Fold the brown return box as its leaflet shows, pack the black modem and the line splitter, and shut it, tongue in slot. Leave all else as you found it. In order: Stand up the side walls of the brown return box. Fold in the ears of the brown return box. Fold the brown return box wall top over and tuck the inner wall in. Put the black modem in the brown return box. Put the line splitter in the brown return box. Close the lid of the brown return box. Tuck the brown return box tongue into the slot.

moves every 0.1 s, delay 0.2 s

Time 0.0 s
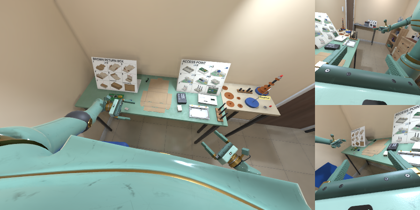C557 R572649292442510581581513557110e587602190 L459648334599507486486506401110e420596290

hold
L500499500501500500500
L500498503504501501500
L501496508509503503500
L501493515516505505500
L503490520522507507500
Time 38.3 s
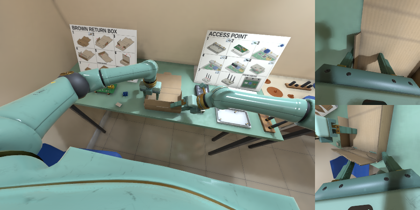C557 R525619322435572525576563515079e615556269 L491631346502600501598498479061e426567312

R503504512486515489493
R502506510486512486500
R501508507486507486496 L500510497
R501507506486504486500
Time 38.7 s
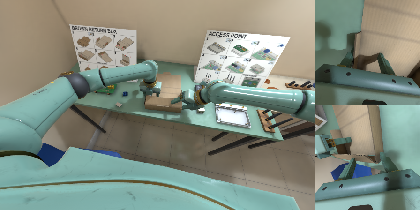C557 R526619327448582524583555490068e612552274 L491631346502600501599498483061e426567312

R502508505486504485497
R502510504485502483500
R504511503485501482500
R506509501493506484500
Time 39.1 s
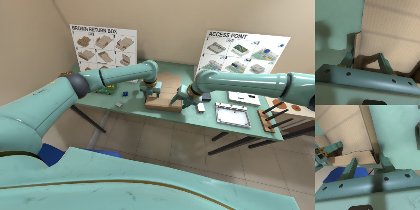C557 R526621328466594508591535477062e602546283 L492631346502600501599498483061e426567312

R508509498502512486514
R508510496504518490500
R503510494501521494509
R502510493499522495500e490491505
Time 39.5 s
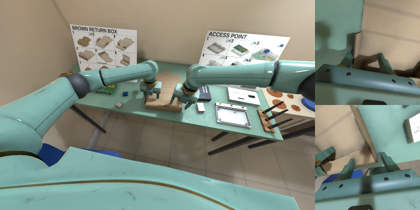C557 R528621327484599504592517465077e593540289 L492632346502600502599498483061e426568313

R500509493498523495506
R499508494497525495500
R495506494496525496500
R494505494497525496500
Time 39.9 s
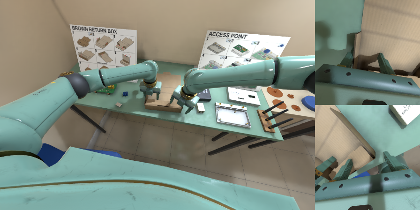C557 R528622324489599508577514437089e591536290 L492632346502600501599498483061e426567312

R493505494497526497497
R492505498497525497500
R492504502496524498489
R491504503497524499500
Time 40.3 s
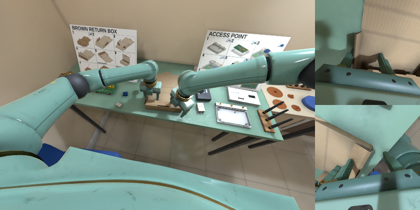C557 R525623322495600508549510413085e586533292 L492632346503600501599498483061e426567312

R492504503497523499488
R493503505496523499500
R495503505495523499492 L499509498
R495503506495523499500e485499503 L498504499
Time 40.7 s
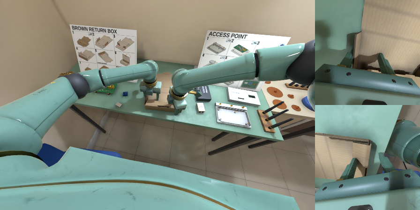C557 R521623323499600506517506402062e579531294 L492632346503600501599498483061e426567312

R496504505496521500491e487500503 L497497501499500503509
R498506505498513503500 L496484502
R500508503500505505496 L496470501500500502506
R500511501501501507500 L498466500500499501500
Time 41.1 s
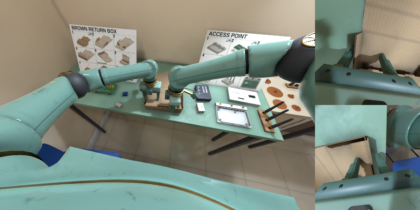C557 R519623325499600501487501401045e573530295 L491630345501600500599499483070e426567312

R500512499501500507496 L499470498499494500500
R500513498500500507500 L501479492498480499500
R500513498500500507496 L501488486497466498494
R500513497 L501495483496459498500
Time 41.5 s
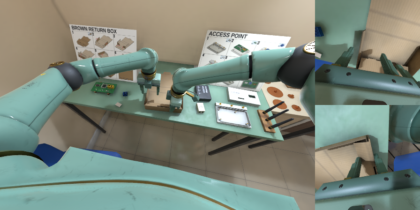C557 R519626326490599502485501401037e577534294 L490617345501600500600499490076e424560314

R500511498500500502496 L502498484496457497494
R500509498 L502501484496456497500
R501506499 L501501484496457497494
L502500484496457497500
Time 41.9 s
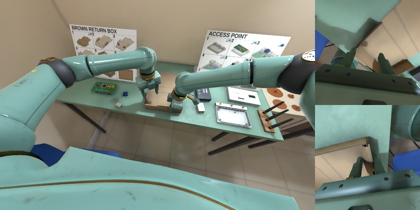C557 R519629326484599503485501401031e581538294 L491615338506600497588496548063e420556315

L502501484496457498494
L503507484496459498500
L504515486496464498495
L505524491498478498500
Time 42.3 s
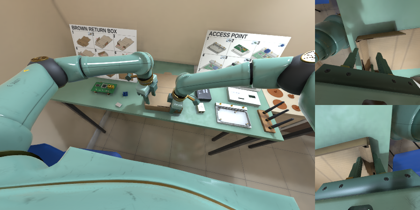C557 R519630325484599503485500401031e581538293 L491616331512599497543498590051e415555313

L506531496499492499500
L506528498
L505521499
L502511499
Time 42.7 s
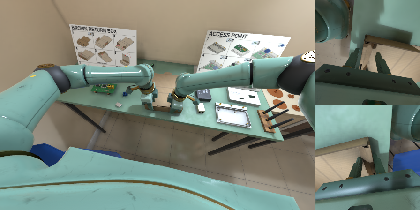C557 R519630325484599503485500401031e581538293 L494626328515599497517500599046e415560312

hold
hold
hold
R501503498500500499493 L500500499500500500493
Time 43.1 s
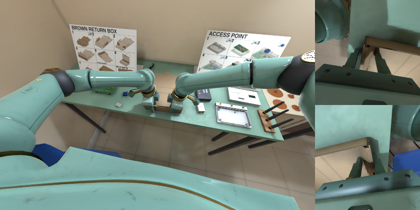C557 R519630325484599503485500401031e581538293 L494630328515599497517500598046e417563311

R500503497 L499500497
R500502495499500500493 L499500495500500500493
R500502494 L499500495
R500502494 L499500496500500500493
R500502495 L499500497
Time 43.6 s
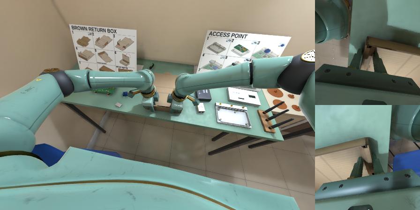C557 R519630325485599503485501401026e581538293 L494630327516599497517500598032e416563311

L500500497500500500493
R500502498499501500493
L500500499499500501493
R500502499499501500493
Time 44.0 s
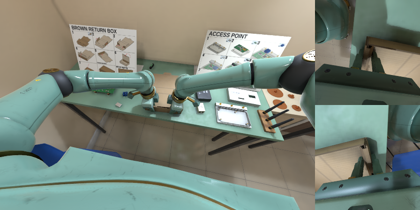C557 R519630323485599503486501401022e581538293 L494630326516599498517499599022e415564311

L500500500499500500493
R501502500499500500493 L500500499499500500500
L500500499499500500494
R501502500499500500495
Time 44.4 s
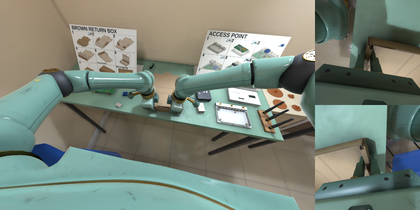C557 R518630323485599504485501401015e581538293 L494630326516599499517499599015e415564311

R501502500499500500495 L500500500499501501514
R500501500500500500495
hold
hold
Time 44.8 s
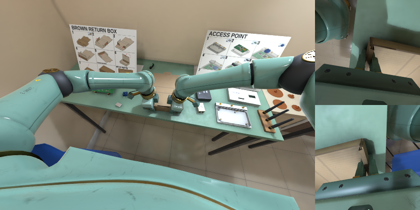C557 R519630323484599503485500401009e581538293 L494630325515599498517500599024e416564311

L500498500
L500488500
L500476500
L500470499
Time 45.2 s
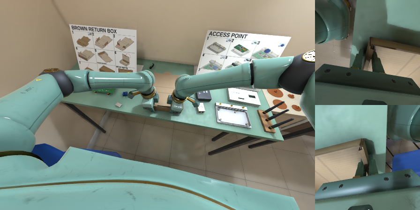C557 R518630323484599503485501401009e581538293 L494630325515599497517500598024e416563311

L500471500500500500476
L500480500
L501492500
L500501500
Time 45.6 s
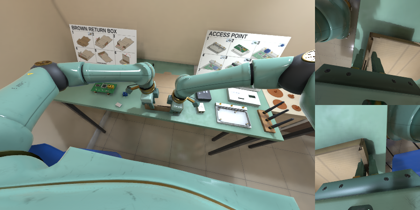C557 R518630323484599503485501401009e581538293 L494619325515599498517500598009e415557313

L500506500
L500508499
L500509499
L500510500
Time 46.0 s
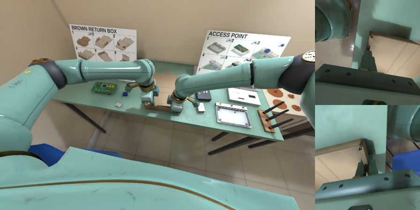C557 R518630323484599503485501401009e581538293 L494618325515599498517500598000e415556313

R501501500499500500522 L500513500
hold
L500513499
R500501501
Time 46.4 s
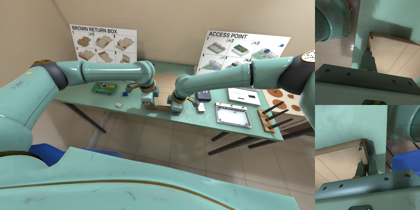C557 R519631323484599503485500401020e581539294 L494620326515599498517499598000e415557313

hold
hold
R500493501 L500504499
R500485501 L500497499
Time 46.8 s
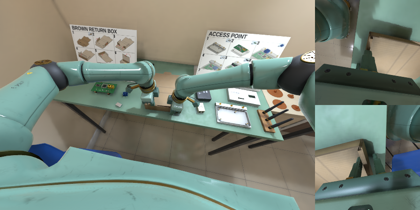C557 R519631323485599502485500401030e581539294 L494620326515599499517499598000e415557313

R501475501500501500500 L500491502501502498500
R503469501501503500510 L500486505503505497514
R513468507502512501500e514473493 L500488514508512496507
R524472514503521503512e520475490 L500494524513519494507
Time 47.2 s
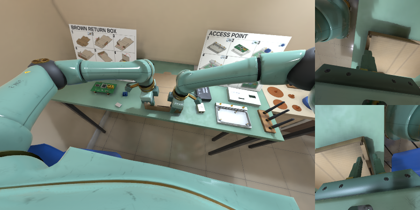C557 R519623323485599503484500401033e582534292 L494617326516599499519498598000e414556312

R532481518504526504500e524482488 L500498529516523493500
R534489519504528504512e522486488 L500499529516524493503
R535493519505529503500e520489488 L500499529516523493500
R535493519505529503511e522495487 L500499528517523492504
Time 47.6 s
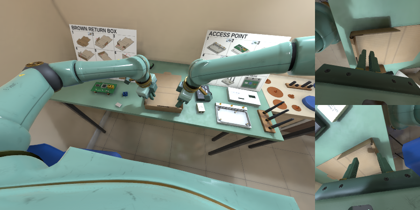C557 R529613329483598513455504411064e590524289 L494615336526596511544478587013e411558311

R536493519505529504500e523503487 L500499528517524492500
R536494520505529504512e524507486 L501499528517524492504
R536493520505530503500 L501499528517523492500
R536493519505530503512 L501499527516523492504
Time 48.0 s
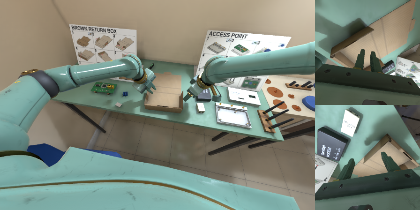C557 R545610338486595526422505438087e600523283 L494615348541589521567455559021e406562307

R537493519505529503500e513501490 L500498527516524492500
R537495519505529504510e514507490 L500499526517524492500
R535503518505528503500e508510495 L501501526517524492500
R531513517504524503500 L501506524516522493485
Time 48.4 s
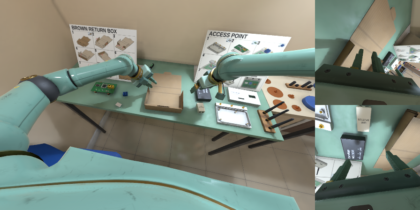C557 R560608346494593537403503477110e606524279 L495614360558578524575437522025e404565305

R519521514503515502500 L501515518512516494500
R508527508501506500500 L500523510507510496477
R501525504 L500522504
R499518502 L500517501502501500500
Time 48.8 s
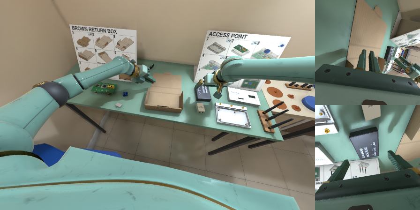C557 R571614352502591542400500506110e608529278 L495619369571568520570430489000e408571304

R500509500 L500509499501500500500
hold
hold
hold
